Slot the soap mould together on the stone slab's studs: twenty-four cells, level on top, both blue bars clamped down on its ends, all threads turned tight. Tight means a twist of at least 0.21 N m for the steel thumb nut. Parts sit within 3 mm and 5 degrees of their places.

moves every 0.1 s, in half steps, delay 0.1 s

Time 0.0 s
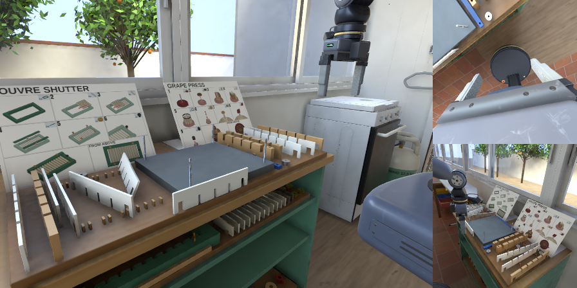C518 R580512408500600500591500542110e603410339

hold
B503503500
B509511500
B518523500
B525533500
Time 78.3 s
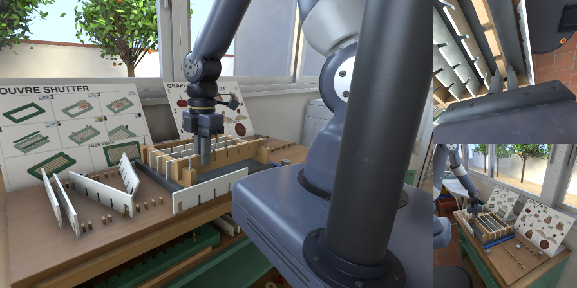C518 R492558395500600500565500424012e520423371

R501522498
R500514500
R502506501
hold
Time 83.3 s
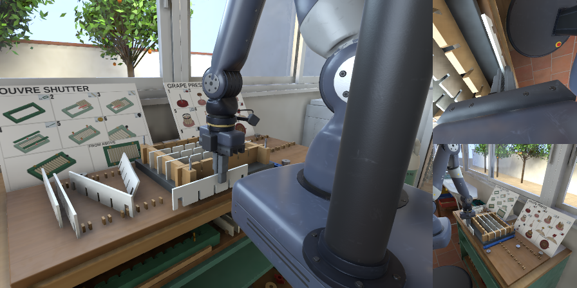C518 R503563385500600500565500424004e521422370

R502418501
R498416504500498500500
R491422518500480500500
R480434535498460499500
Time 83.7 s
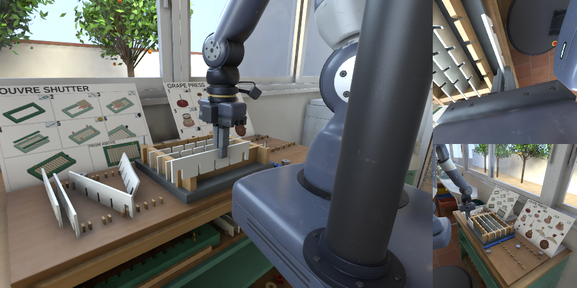C518 R503543386499600500567501426004e539413356

R472462551498444499500
R466486559500432500500
R464500563500428500500
R464500563500426500500
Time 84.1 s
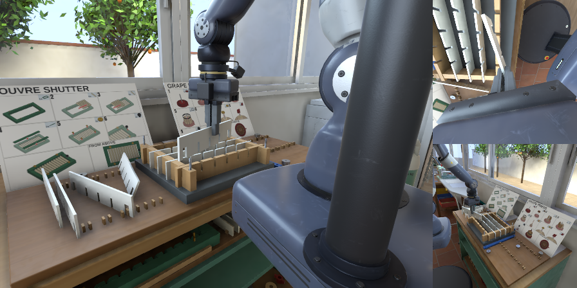C518 R496536397500600499592500462004e536414360

R464500563500426500500
R464500563502426501500
R466500564502428501500
R467500562502428501500
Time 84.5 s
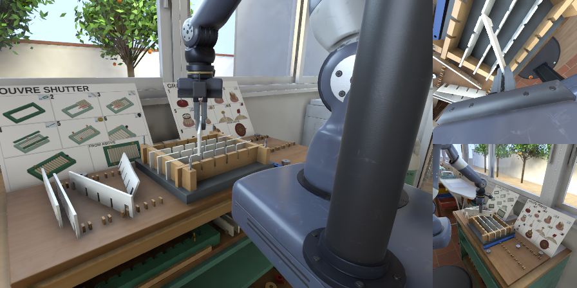C518 R488536411500600500599500517004e529418369

R467512557500430500500
R469526554500436500500
R481538533500460500500
R493542514502482501500
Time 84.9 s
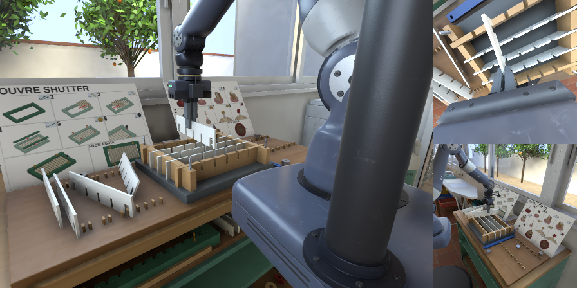C518 R482539422500600500582500558004e524423376

R501526503
hold
hold
hold
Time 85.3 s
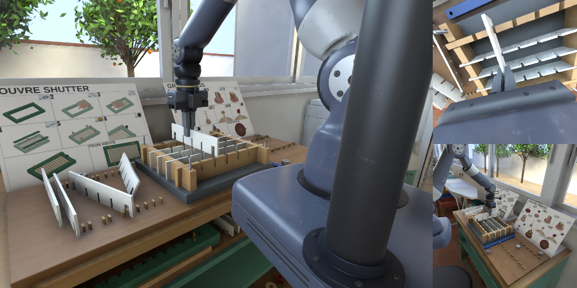C518 R481545424500600500577500564004e521426380

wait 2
R502516501
R500532500
R501536498
R501530498
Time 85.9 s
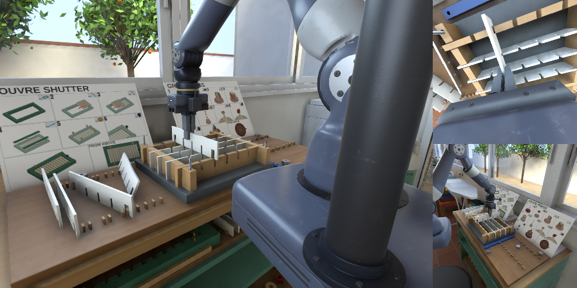C518 R481550424500600500577500564004e519429382

R503526499
R503522499
R503524499
R503526499
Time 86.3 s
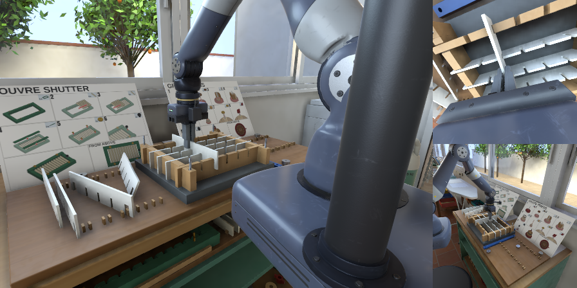C518 R481556424500600500577500564004e516432385

R503522499
R503516499
hold
hold
